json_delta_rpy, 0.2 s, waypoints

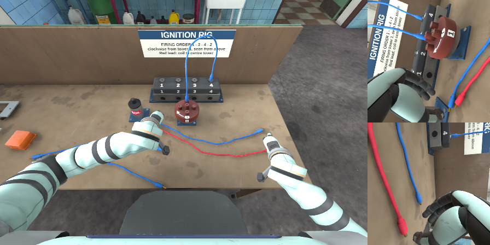R 348 -350 51, 24 -59 -77, 97 21 14, 27, tips 13 19 104, 18 59 105, 3 60 105. L 423 119 95, 27 37 -89, -92 36 -13, 27, tips 13 -20 104, 18 -59 106, 4 -59 105. Base. Head 0 52. Camera 114 0 586, 54 0 -84, 0 -100 0

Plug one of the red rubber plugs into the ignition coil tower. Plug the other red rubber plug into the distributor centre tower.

{"right": {"position": {"x": -1.7, "y": -1.7, "z": -4.1}, "rotation": {"roll": -0.2, "pitch": 0.0, "yaw": 0.0}, "thumb": {"thumb_x": 0.1, "thumb_y": -0.2, "thumb_z": 0.0}, "index": {"index_x": -0.8, "index_y": 0.5, "index_z": -0.8}, "middle": {"middle_x": 0.0, "middle_y": 0.1, "middle_z": 0.0}}, "left": {"position": {"x": 15.5, "y": 0.8, "z": -29.7}, "rotation": {"roll": 7.3, "pitch": -3.5, "yaw": 0.5}, "thumb": {"thumb_x": 0.1, "thumb_y": -0.4, "thumb_z": 0.0}, "index": {"index_x": 0.0, "index_y": -0.1, "index_z": 0.0}, "middle": {"middle_x": 0.0, "middle_y": -0.1, "middle_z": -0.4}}, "base": {"forward": 0.4, "left": -0.3, "turn_left": 0.0}, "head": {"pan": -0.1, "tilt": -0.1}}
